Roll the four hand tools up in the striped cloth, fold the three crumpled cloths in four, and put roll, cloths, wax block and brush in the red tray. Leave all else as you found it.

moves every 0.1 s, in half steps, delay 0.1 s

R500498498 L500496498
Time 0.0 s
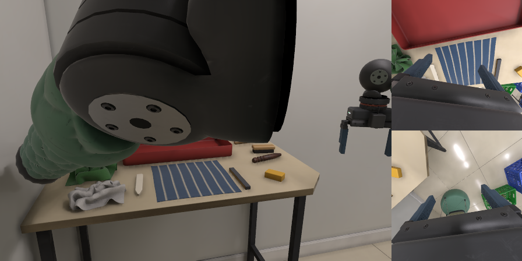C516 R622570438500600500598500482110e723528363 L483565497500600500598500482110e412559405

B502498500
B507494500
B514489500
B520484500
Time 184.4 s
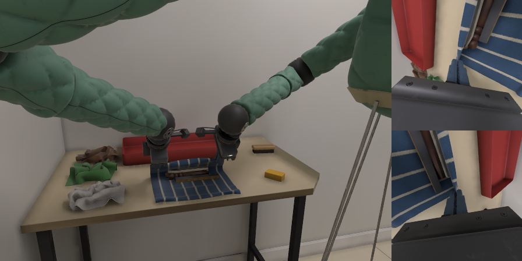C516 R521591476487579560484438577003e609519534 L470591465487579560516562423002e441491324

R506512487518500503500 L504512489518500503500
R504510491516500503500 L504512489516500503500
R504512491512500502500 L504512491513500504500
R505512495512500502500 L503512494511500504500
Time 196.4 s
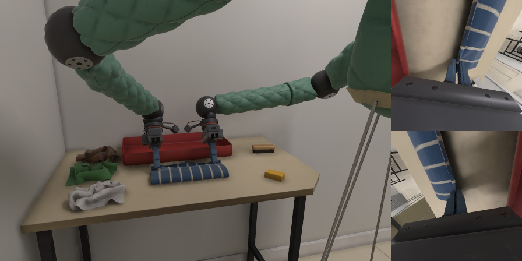C516 R519598490511585448483553583003e637531536 L468598479511585448518447417007e446491396

L504498503
L502498500
hold
hold
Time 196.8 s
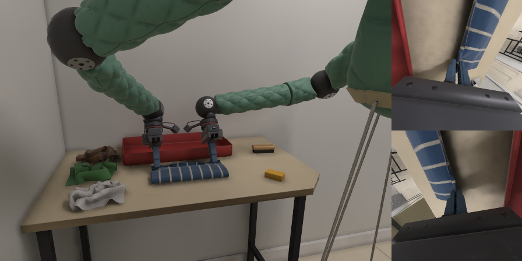C516 R519598490511585448483553583003e637531536 L468598480511585448518447417007e446491397

R502498500500500500517 L502498500500500500512
R502500500500500500518 L502498500500500500514
Re488496500
hold
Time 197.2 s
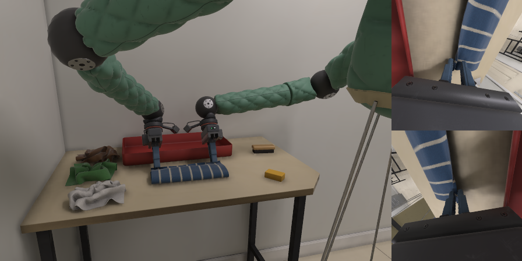C516 R519598491511585448483553583021e637530536 L467599480512585448518447417021e446492397

L502496498
R504496499
hold
R502494502500500500503 L502494500502500500503
R501486506502500500500 L501484506504500501500
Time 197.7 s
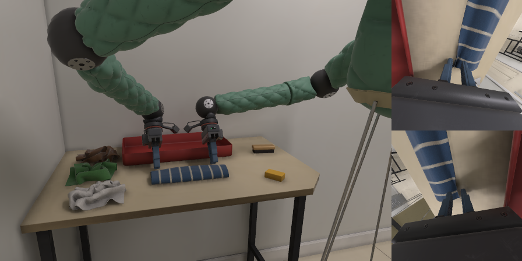C516 R519598491511585448483553583021e637530537 L468598480511585448518447417021e446491397

R500476512506500503505 L500474512506500503505
R499470514508500503500 L499470514506500503500
R499470514508500501517 L499470514506500501503e502488513
R497478504508500501500 L497476506508500501500
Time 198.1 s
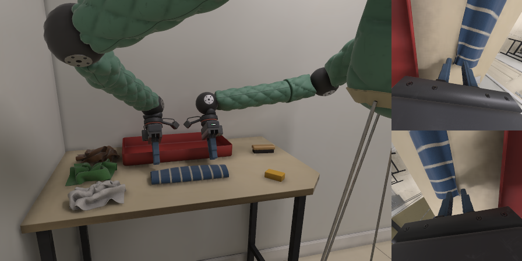C516 R518593493510587452482549585021e637527539 L467594482510587451518450415029e445488396

R493484495510500502528 L491480496510500502503
R490484488514500502500 L484478487514500502500
R487478483518500503511 L480470486518500503500
R485474481520500504500 L477468484519500506500
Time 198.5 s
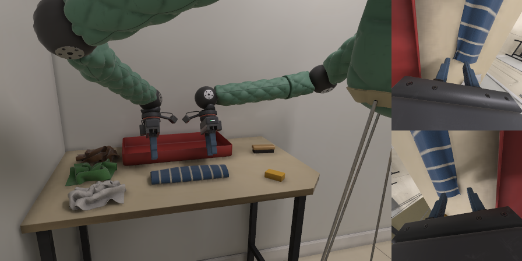C516 R517591493509590458481543588049e635525540 L465590482509590458519457412032e442485391

R485476481518500503509 L479468484520500504500
R482482478517500505500 L479468480518500503500
R478488476517500505508 L483472472516500503503
R473494469516500503500 L482474464515500505500e487484447
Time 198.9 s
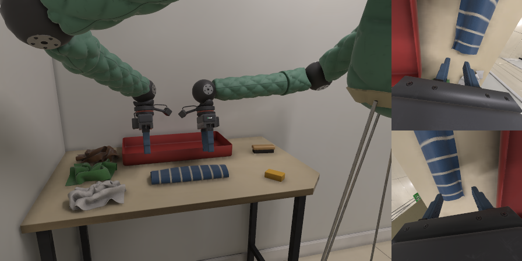C516 R512586488505596473480528594077e628522540 L459583477506596473520472406032e437480374

R468498464516500503508 L483476456515500505500e488482443
R466500461516500503500 L484476452514500502500
R468500464516500503508 L484476452514500502500
R468500464515500505500 L484474454514500502500
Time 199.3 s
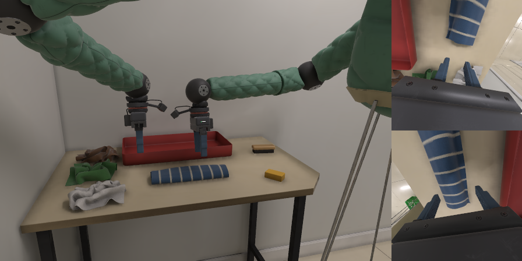C516 R504586480504599485480516597092e618522536 L455578468503599484520484403035e434475358

R470500462515500505500 L486474455514500502500
R473508467514500502500e447498478 L486474455514500502500
R476514473512500502500 L485476457514500502500
R481514480509500504500 L488480463512500502500
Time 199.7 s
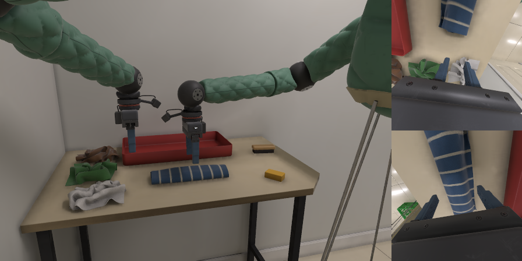C516 R497588472501600496480504598093e608522532 L451573458501600495521495402035e434472341

R490512490506500503500 L492484474508500501500
R498506498 L498490487
R502502500
hold
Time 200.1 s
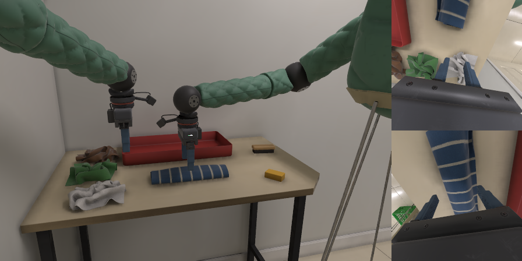C516 R495590470500600500480500598093e606523530 L449571453501600500520500402035e434471335

hold
R502512498500500500497
R503530496500500500496
R505536497
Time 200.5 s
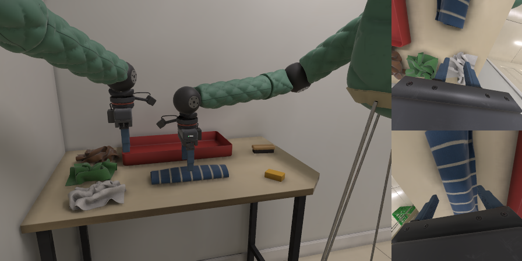C516 R495593470500600499480501598088e606524529 L449571453501600500521500402035e434471335

R504534499
R502524498
R502514498
R502510500
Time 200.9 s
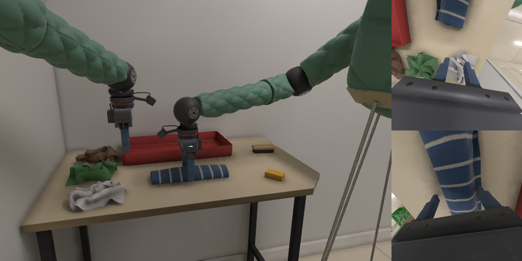C516 R495600470500600499480501598089e607527527 L449571453501600500521500402035e434471335

R502508500
R502504498
hold
hold
